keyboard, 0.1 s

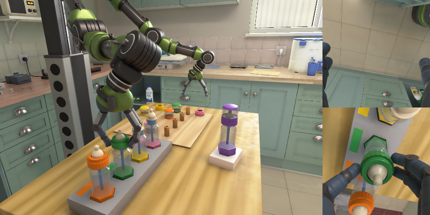R -115 266 499, 2 100 0, 100 -2 -1, 44, tips 0 -31 145, 12 30 146, -12 30 147. L 203 367 1299, 0 100 0, -96 0 26, 126, tips 0 75 145, 12 -74 147, -12 -74 147. Base. Camera 1262, -1 33 94, 100 2 0

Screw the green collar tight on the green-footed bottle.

R> s1 q10 z8 thumb 0 -2 0 index 0 2 0 middle 0 2 0
